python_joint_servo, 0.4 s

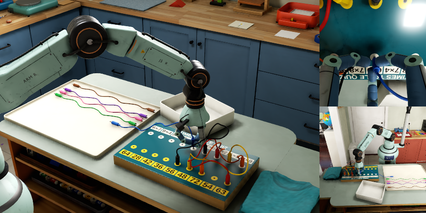R joints 39 48 68 7 57 -103, 472 -397 864, 1 0 -100, 50 87 0, 12, tips 0 -13 133, 13 6 133, -13 7 133. Torso joints 248. Base. Camera -552 -984 1669, 71 50 -49, 57 -82 -2
arm.servo_j([0.678, 0.844, 1.180, 0.126, 0.990, -1.791])
arm.gripper.move(0.012)
arm.move_thumb(0.000, -0.013, 0.133)
arm.move_index(0.013, 0.006, 0.133)
arm.move_middle(-0.013, 0.007, 0.133)
torso.move(0.248)
base.move(0.000, 0.000, 0.000)

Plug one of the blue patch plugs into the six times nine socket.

arm.servo_j([0.674, 0.848, 1.185, 0.127, 0.982, -1.788])
arm.gripper.move(0.000)
arm.move_index(0.007, 0.006, 0.131)
arm.move_middle(-0.007, 0.007, 0.130)
